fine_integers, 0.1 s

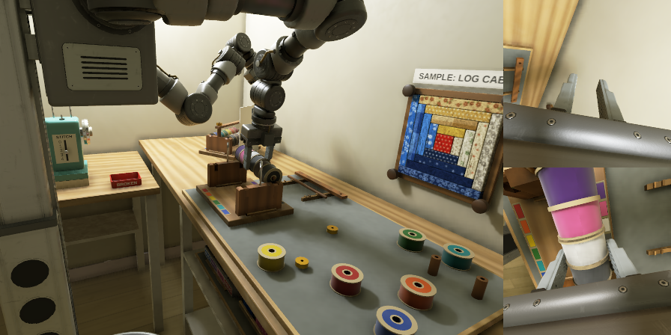R 455 -29 931, 1 18 -98, 100 -6 0, 57. L 703 257 1131, 69 -17 -70, 72 21 66, 30. Base. Camera -32 -771 1206, 51 80 -31, 85 -52 4
45522,-2921,93110,-21906,-20640,-1986,5691,70298,25704,113062,15711,18136,4503,3041,0,0,0

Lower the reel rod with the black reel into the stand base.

45539,-2897,92596,-21977,-20705,-1836,4697,70282,25688,113078,15714,18133,4506,3041,0,0,0
